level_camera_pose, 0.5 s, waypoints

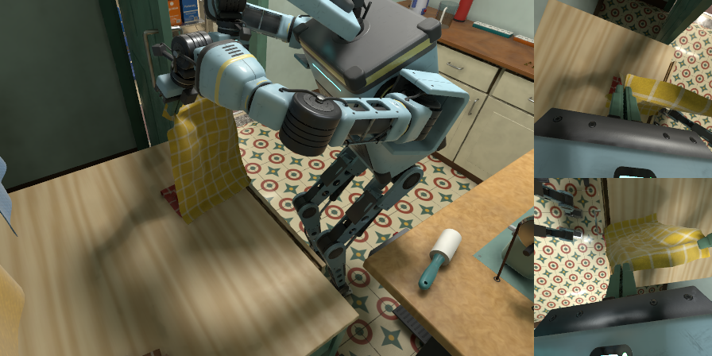R -93 466 922, -6 98 -21, -69 -19 -70, 2. L -224 494 790, -38 89 26, 71 10 70, 3. Base. Camera 974, 3 68 74, 100 -4 0
R477616480494598479431481430002 L444623448462589526571510570003 B500500500

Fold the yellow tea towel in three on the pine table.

R471620486490598482431480431004 L438627453463589526571509570006
